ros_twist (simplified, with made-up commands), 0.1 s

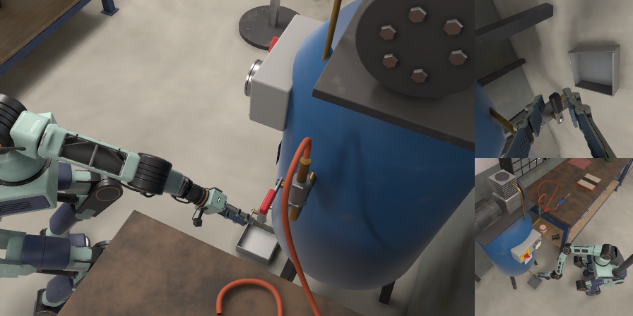R 620 -15 239, 73 -24 -63, -52 40 -75, 38. Camera 415 -769 1628, 14 59 -80, 98 -20 2

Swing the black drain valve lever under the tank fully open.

twist: {linear: {x: 0.002, y: 0.000, z: 0.012}, angular: {x: 0.00, y: 0.00, z: 0.00}}
gripper: {position: 0.000}
